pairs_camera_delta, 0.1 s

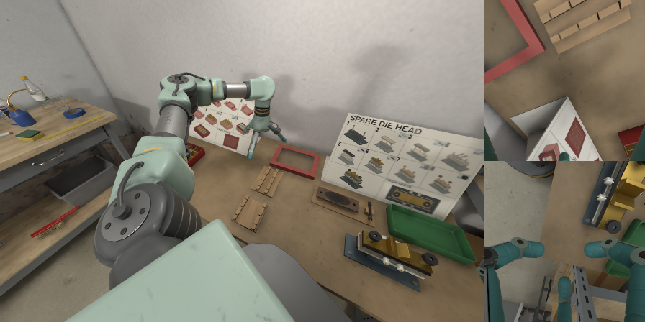R 468 250 273, 0 73 69, 67 -51 54, 53, tips 0 -35 136, 30 18 136, -30 17 136. L 80 -74 725, 2 74 68, -41 62 -67, 142, tips 0 109 127, 96 -55 128, -95 -55 129. Base. Head 52 43. Camera 1410, 0 -73 -69

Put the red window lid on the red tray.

R: position x=+0 y=+0 z=+0 grip=+1 index index_x=+0 index_y=+0 index_z=+0 middle middle_x=+0 middle_y=+0 middle_z=+0 | L: position x=+37 y=+5 z=+8 rotation rx=+0.5 ry=+20.0 rz=+18.9 thumb thumb_x=+0 thumb_y=+0 thumb_z=+0 index index_x=+0 index_y=+0 index_z=+1 middle middle_x=-1 middle_y=+0 middle_z=+0 | base forward=+0 left=+0 turn_left=+0.0
